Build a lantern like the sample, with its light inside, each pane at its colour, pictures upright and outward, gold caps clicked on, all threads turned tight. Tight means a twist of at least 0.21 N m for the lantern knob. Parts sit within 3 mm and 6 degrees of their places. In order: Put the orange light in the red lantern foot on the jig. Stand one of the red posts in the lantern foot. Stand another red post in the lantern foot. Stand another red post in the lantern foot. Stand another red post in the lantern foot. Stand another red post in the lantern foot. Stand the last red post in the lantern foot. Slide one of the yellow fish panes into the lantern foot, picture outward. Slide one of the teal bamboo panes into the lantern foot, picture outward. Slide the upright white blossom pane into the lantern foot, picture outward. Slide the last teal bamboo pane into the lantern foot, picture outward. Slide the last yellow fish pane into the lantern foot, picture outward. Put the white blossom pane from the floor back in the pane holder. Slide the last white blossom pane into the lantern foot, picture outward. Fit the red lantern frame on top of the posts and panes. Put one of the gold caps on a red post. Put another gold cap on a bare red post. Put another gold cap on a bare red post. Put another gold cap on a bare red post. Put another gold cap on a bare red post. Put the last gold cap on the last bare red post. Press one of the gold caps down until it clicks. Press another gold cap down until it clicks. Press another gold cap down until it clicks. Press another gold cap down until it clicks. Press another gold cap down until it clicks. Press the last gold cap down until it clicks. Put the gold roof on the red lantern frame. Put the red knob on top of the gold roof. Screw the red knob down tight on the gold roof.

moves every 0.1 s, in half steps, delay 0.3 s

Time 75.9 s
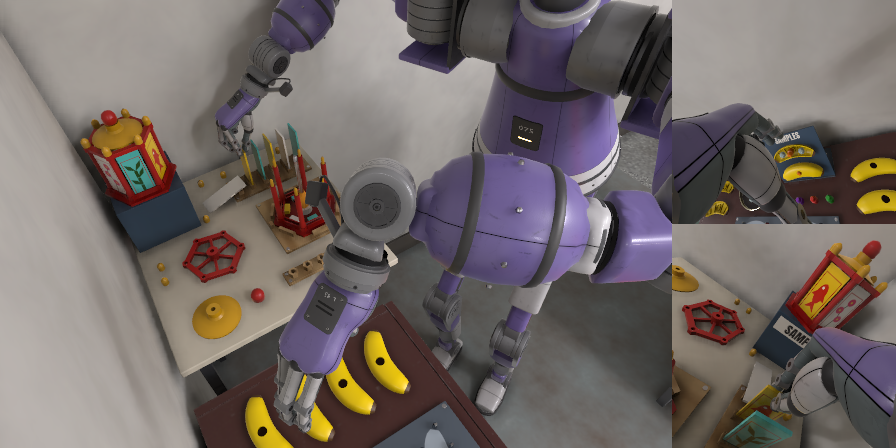C549 R426680468492600496413491451000t515537626i523551626m506552626r490541566e505601520 L481633308500600500562500579096t515512623i521394624m504394625r487393622e571593317

R487476473499442502500t509547469
R484478456498430499500m498477486r500500497
R480484448498426499500
R481492447497424501500r500501497
R481496447497424501500
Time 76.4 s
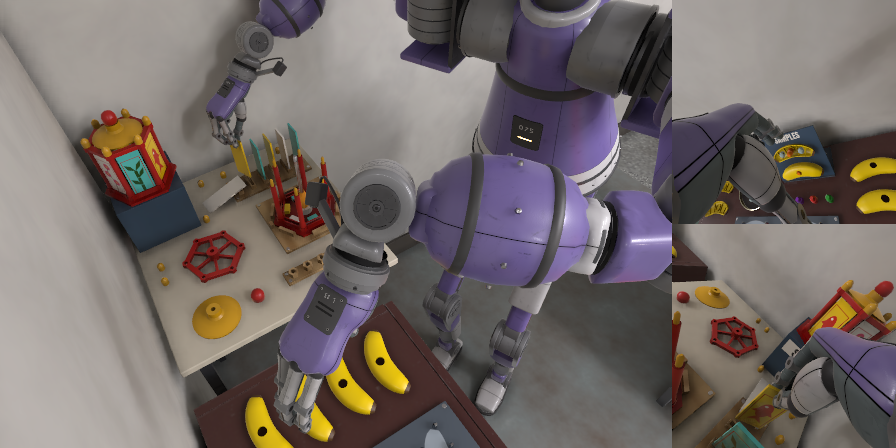C549 R424672465494600494434492426000t514540624i524551626m506554625r490541561e502599519 L481633308500600500562500579096t515512623i521394624m504394625r487393622e571593318

R486498446498426499500
R495498446500426500500r500501498
R506498448499426502500
R523500460499428502500
R540500471500428500500
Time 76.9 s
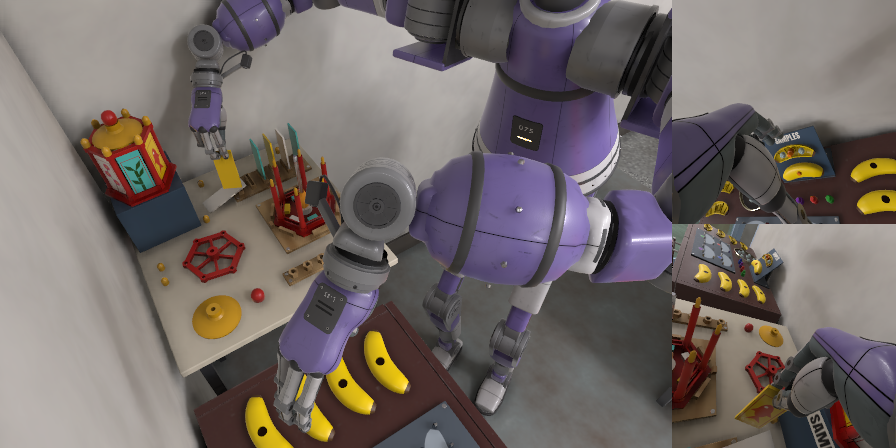C549 R420669451501599489496489401000t514540624i524551626m506553625r490542558e482606507 L481632308500600500562500579096t515512623i521394624m504394625r487393622e571593318

R552502485499426497500
R555502493499426497500
R555504499501428498500
R554504501500426500500
R554510501500426500500t512546469m498476484r500501500
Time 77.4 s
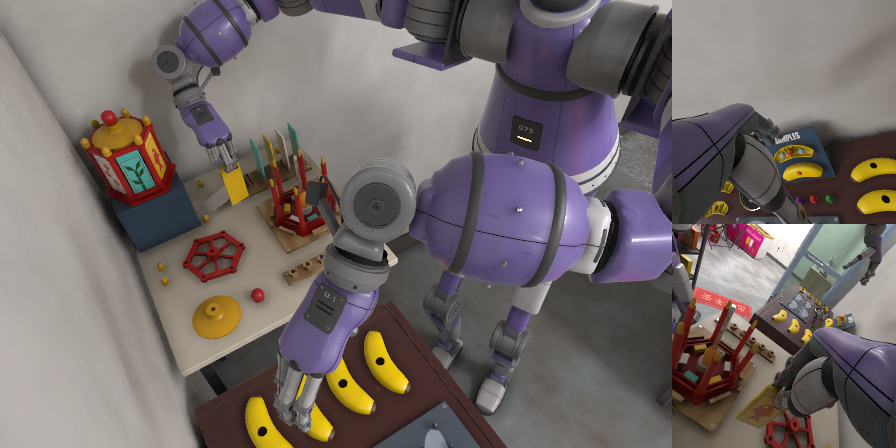C549 R427669441507599491561488421000t514540624i524551626m506553625r490542556e467600492 L481632308500600500562500579096t515512623i521394624m504394625r487393622e571593318

R549518501501428498500
R539526501501434498500
R522528498501450498500
R511520500501470498500
hold
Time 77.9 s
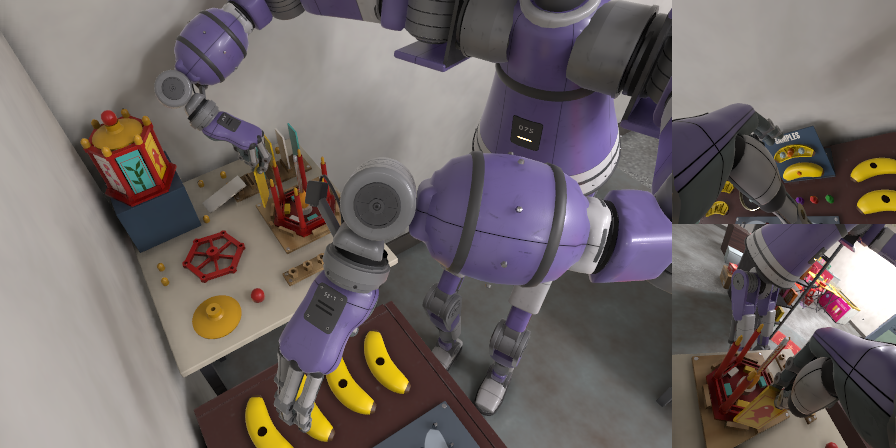C549 R442671441512599498597488478000t512541624i525551626m506554626r490543556e463598485 L481632308500600500562500579096t515512623i521394624m504394625r487393622e571593318

R500500500
Rt513547469i492475486m498475483
R501500498500504500500
R507498499500518500500
R514498502500530500500
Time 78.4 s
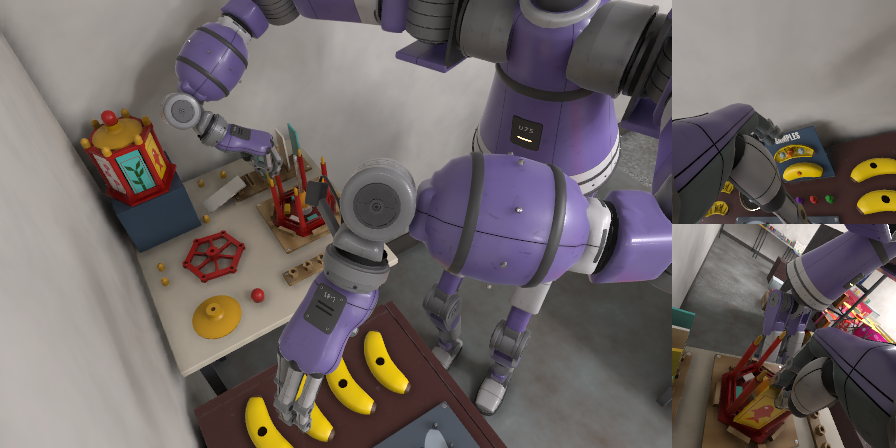C549 R445675441513599501599487502000t512541624i525551626m506554626r490543556e460598480 L481632308500600500562500579096t515512623i521394624m504394625r487393622e571593318

R514502502500528500500
R510506502500518500500
R504510500500510500500
R501516498t514547469i492474486
R502520501499500502500
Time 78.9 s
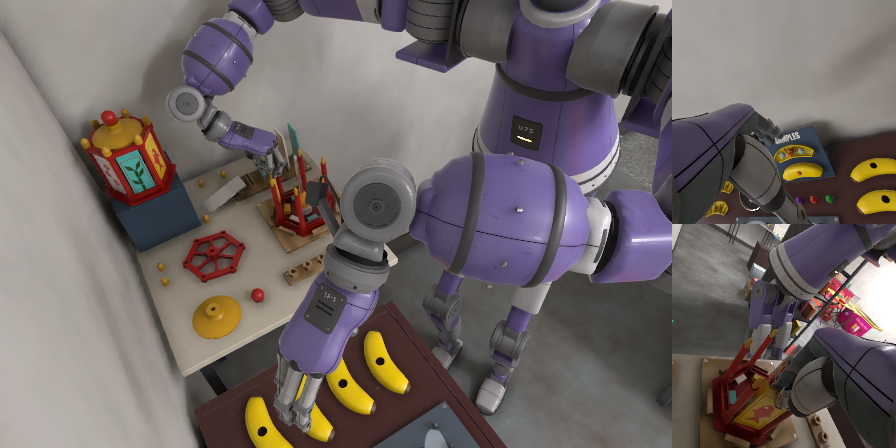C549 R447675441513599499598487485000t512541624i524551626m506554626r490543556e463599485 L481632308500600500562500579096t515512623i521394624m504394625r487393622e571593318

R506518502498498506500
R504512502
R502504501
hold
hold
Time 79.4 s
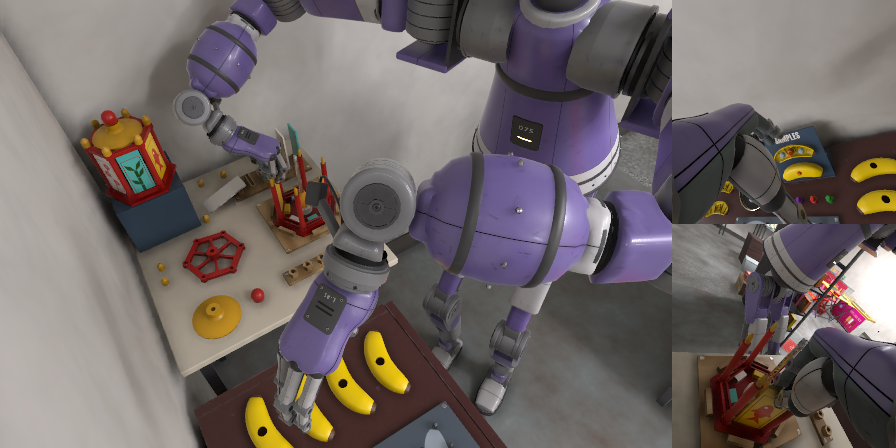C549 R448680441511599498598489482000t513541624i524551626m506554626r490543556e464600486 L481633308500600500562500579096t515512623i521394624m504394625r487393622e571593318

Rt508526488i495486494m499486492
Rt500499500i500499500m500499500
R500500500500498500500i501501500m499501500
Rt500499500i501501500m498502500
R500496500500502500500t500500499i500502500m499502500
R500492500t500499500i500502500m500503500
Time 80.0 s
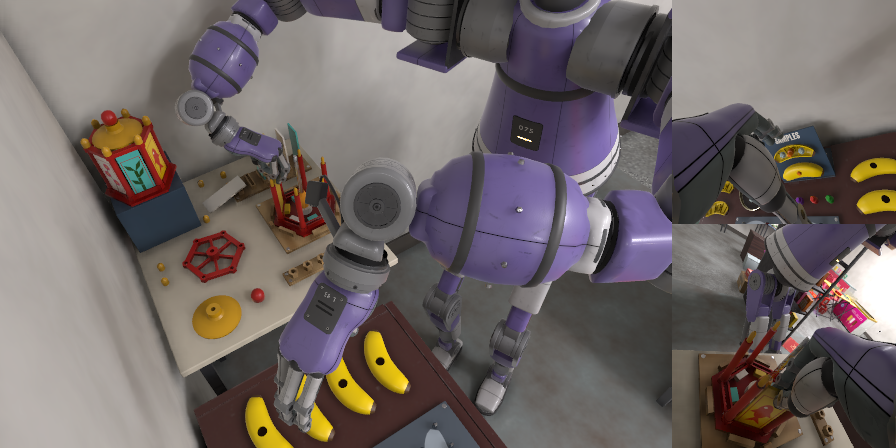C549 R448680441510599498598489482000t513540624i522552626m509554626r490543556e464600486 L481632308500600500562500579096t515512623i521394624m504394625r487393622e571593318

R500482500t501493499i501510499m500508499r500498504
R499468502t502493500i500509499r500499505
R501446509t502495500i500507499m500504499r500499505
R504432517500504500500i499502500m500499500r500499505
R504444526500530500500r500499504
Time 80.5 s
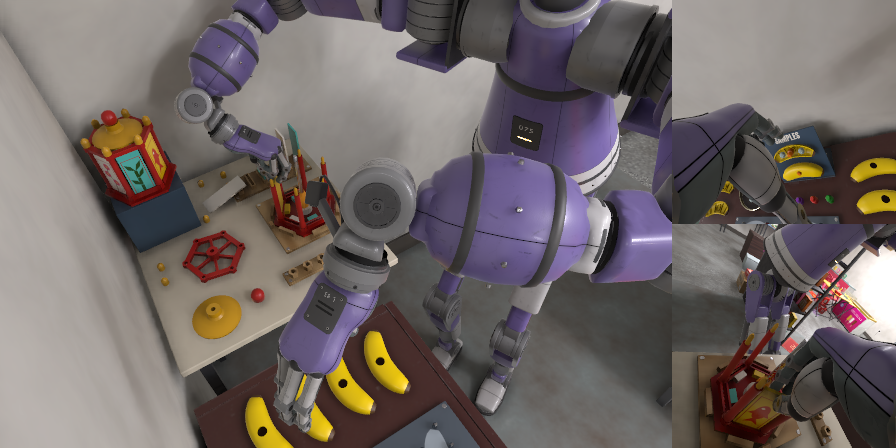C549 R448678441510599498598489482007t513536624i524556626m507559626r490543557e464600487 L481632308500600500562500579096t515512623i521394624m504394625r487393622e571593318

R506464533500556500500r500499504
R506482537501568498500
R506490537501572498500
R506496537500574500500
R505498539500576500500
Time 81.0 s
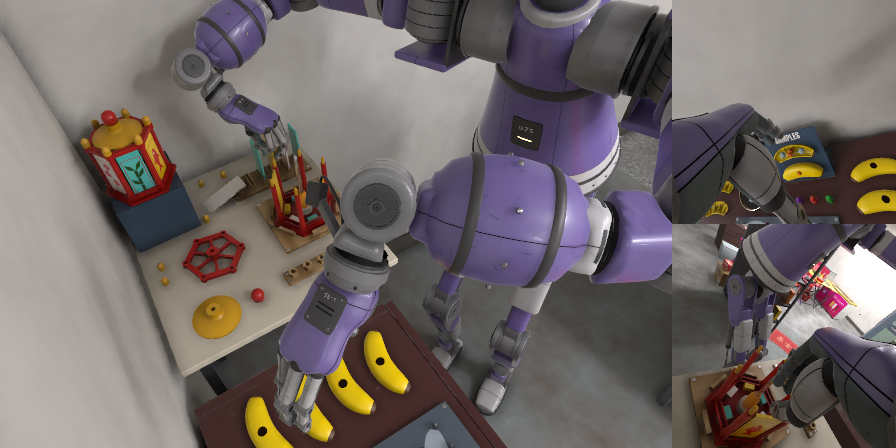C549 R449664446509599495592490462016t515531624i523562625m507562625r490541565e474601500 L481633308500600500562500579096t515512623i521394624m504394625r487393622e571593318

R501500539500574500500
R497500538500572500500
R490500535500572500500
R485500535500572500500
R481500531500572500500
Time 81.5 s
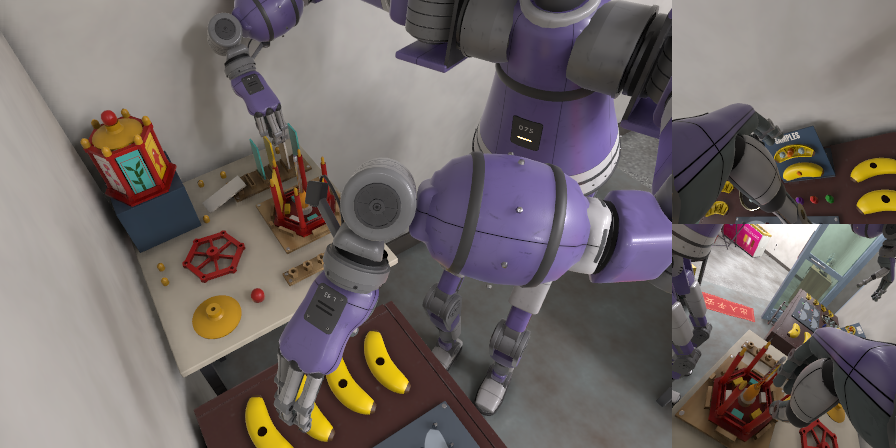C549 R450663456505599491546490412016t515531624i523562625m507562625r490541566e495604516 L481632308500600500562500579096t515512623i521394624m504394625r487393622e571593318

R476500527502572501500
R471500523500574500500
R470502520500574500500
R468504519502576501500e516448502
R469508517502572501500e495428496
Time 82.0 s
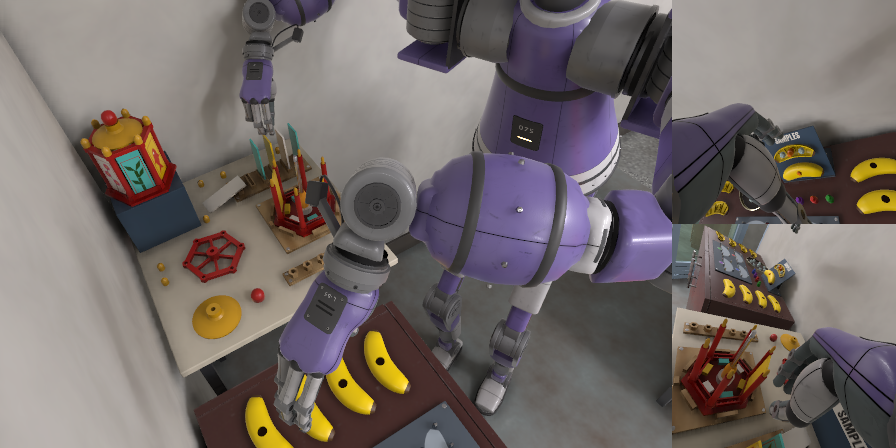C549 R446663465498600491479491403016t515531624i523562625m507562625r490541566e514602523 L481632308500600500562500579096t515512623i521394624m504394625r487393622e571593318

R473512513500558500500
R480516507500544500500e467436486
R484520506500538500500e483486495
R484536506497528501500e490530502
R483558510499514502500
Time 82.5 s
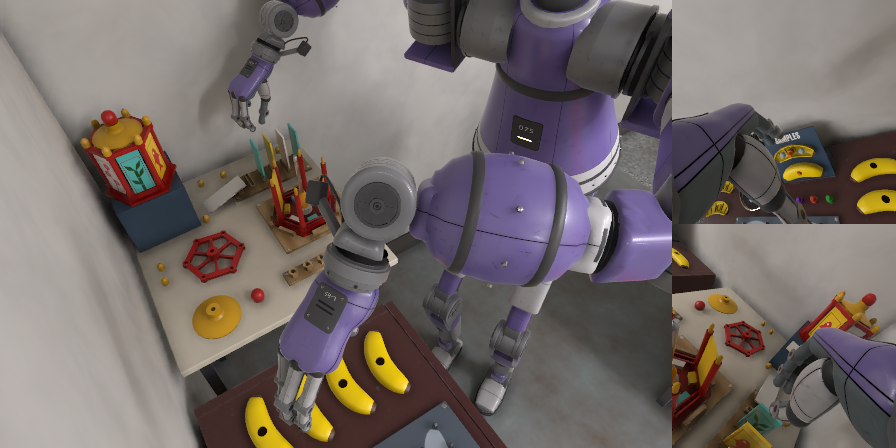C549 R438665471494600495425492435016t515531624i523562625m507562625r490541566e515586523 L481632308500600500562500579096t515512623i521394624m504394625r487393622e571593318

R486566507
R493560501
R498540499
hold
hold
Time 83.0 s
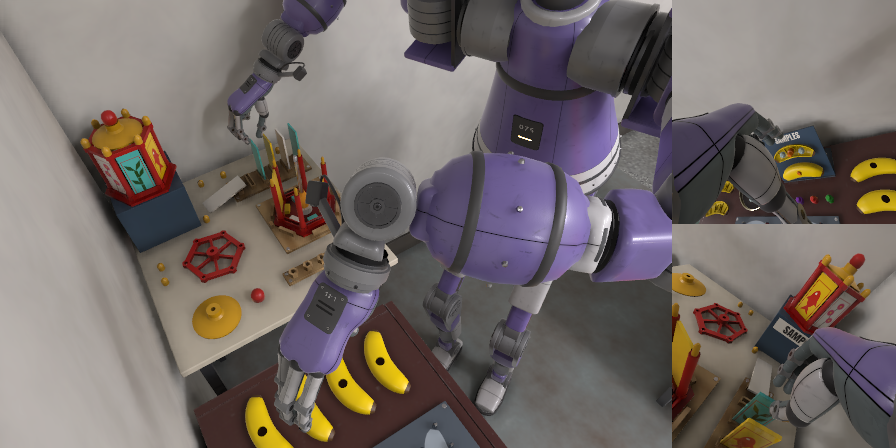C549 R433676472492600495413491451016t515531624i523562625m507562625r490541566e510592522 L481632308500600500562500579096t515512623i521394624m504394625r487393622e571593318

hold
R500500500i500499500
R502502501500498500500t500505500i500495500m500495500
R501502503501498498500
Rt500505500i500495500m500495500
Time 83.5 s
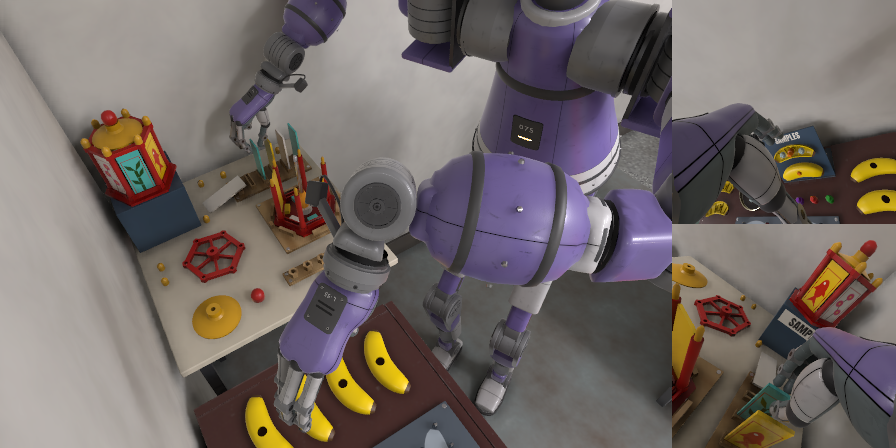C549 R433681472492600496413491451016t515531624i523562625m507562625r490541566e509596522 L481632308500600500562500579096t515512623i521394624m504394625r487393622e571593318

R500498500500502500500t500504500i500494500m500495500
Rt500504500i500495500m500495500
R501496498t500504500i500494500m500495500
R500482500t501508497i499495498m499496498
R500462500t503526488i497487494m498488493r500500498
